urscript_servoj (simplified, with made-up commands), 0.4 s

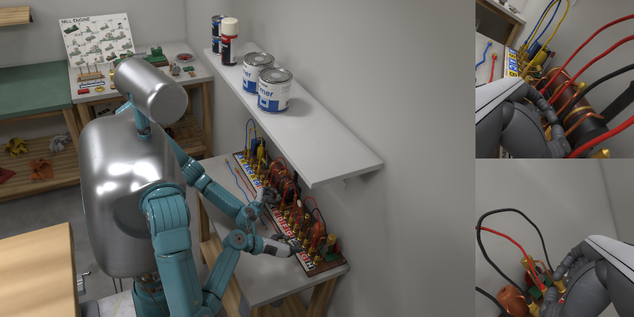R joints 1 34 -35 124 139 65 -34, 470 -220 118, 82 38 -42, 42 -91 0, 5, tips 17 33 106, 18 61 108, 6 43 74. L joints 37 -11 -67 54 130 91 9, 559 32 65, 97 -5 -25, -3 -100 9, 0, tips 19 -37 105, 19 -56 107, 7 -45 63. Torso joints 320. Base. Camera -22 -839 1131, 31 70 -65, 92 -38 3
right: servoj([0.0168, 0.5925, -0.6187, 2.1566, 2.4251, 1.1374, -0.5889])
right: rq_move(243)
right: set_thumb([0.017, 0.033, 0.106])
right: set_index([0.018, 0.061, 0.108])
right: set_middle([0.006, 0.043, 0.074])
left: servoj([0.6539, -0.1867, -1.1682, 0.9389, 2.2725, 1.5916, 0.1541])
left: rq_move(255)
left: set_thumb([0.019, -0.037, 0.105])
left: set_index([0.019, -0.056, 0.107])
left: set_middle([0.007, -0.045, 0.063])
set_torso([0.320])
set_base([0.000, 0.000, 0.0000])

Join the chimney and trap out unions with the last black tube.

right: servoj([0.0174, 0.5939, -0.6177, 2.1636, 2.4279, 1.1418, -0.5932])
right: set_middle([0.006, 0.044, 0.075])
left: servoj([0.6550, -0.1813, -1.1731, 0.9503, 2.2746, 1.5977, 0.1535])
left: set_thumb([0.018, -0.044, 0.102])
left: set_index([0.021, -0.048, 0.103])
set_torso([0.318])
set_base([0.000, 0.000, -0.0007])
